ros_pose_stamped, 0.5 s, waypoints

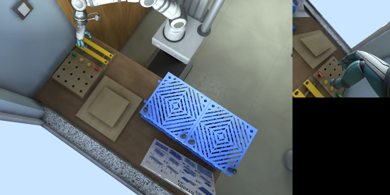R 477 -322 343, -12 4 -99, 99 11 -11, 45, tips 13 10 104, 18 68 105, 3 68 106. Base. Camera 732 237 1264, -18 -13 -98, -56 83 -1
pose: {position: {x: 0.4769, y: -0.3221, z: 0.3426}, orientation: {x: -0.667, y: -0.742, z: 0.023, w: 0.058}}
gripper: {position: 0.0450}
thumb: {thumb_x: 0.0125, thumb_y: 0.0105, thumb_z: 0.1044}
index: {index_x: 0.0178, index_y: 0.0677, index_z: 0.1052}
middle: {middle_x: 0.0030, middle_y: 0.0684, middle_z: 0.1056}
base: {forward: 0.0000, left: 0.0000, turn_left: 0.000}

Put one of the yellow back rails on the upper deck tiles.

pose: {position: {x: 0.3839, y: -0.4158, z: 0.3624}, orientation: {x: -0.702, y: -0.712, z: 0.001, w: 0.003}}
gripper: {position: 0.0449}
thumb: {thumb_x: 0.0126, thumb_y: 0.0101, thumb_z: 0.1045}
middle: {middle_x: 0.0030, middle_y: 0.0683, middle_z: 0.1057}
